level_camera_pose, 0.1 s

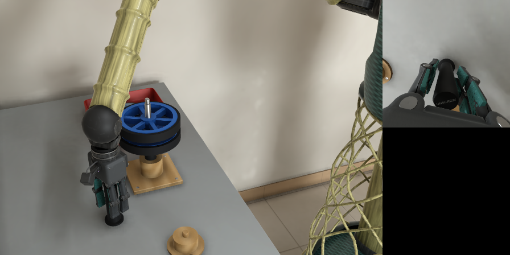R -199 810 905, 1 100 0, -70 0 72, 44. Camera 868, 0 55 84, 100 0 0
R450702476501600500430500572044

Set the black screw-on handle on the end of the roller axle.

R450708476500600500430500572044
